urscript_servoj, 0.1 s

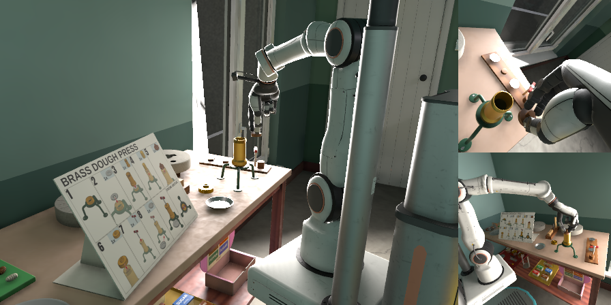R joints 26 -6 109 -29 49 14, 540 -258 226, 0 -1 -100, 72 -69 0, 11, tips 20 50 176, 34 83 179, 9 81 176, -15 60 80, -31 59 72. Torso joints 360. Base. Camera -324 776 548, 66 -68 -30, -71 -70 2
servoj([0.4535, -0.1009, 1.9110, -0.5093, 0.8497, 0.2385])
rq_move(234)
set_thumb([0.020, 0.050, 0.176])
set_index([0.034, 0.083, 0.179])
set_middle([0.009, 0.081, 0.176])
set_ring([-0.015, 0.060, 0.080])
set_little([-0.031, 0.059, 0.072])
set_torso([0.360])
set_base([0.000, 0.000, 0.0000])

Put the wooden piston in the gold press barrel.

servoj([0.4175, -0.0493, 1.8418, -0.4128, 0.8478, 0.0944])
rq_move(255)
set_thumb([0.022, 0.056, 0.174])
set_index([0.033, 0.076, 0.176])
set_ring([-0.015, 0.061, 0.080])
set_little([-0.030, 0.059, 0.073])
set_base([0.000, 0.000, 0.0001])
